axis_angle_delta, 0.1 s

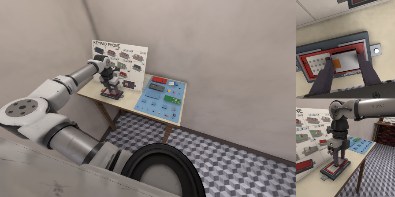R 648 383 33, 0 0 -100, -8 -100 0, 44. Camera 244 20 531, 62 17 -77, 27 -96 0

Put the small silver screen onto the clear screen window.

position: -0.1 0.0 -0.2; gripper: 4.2
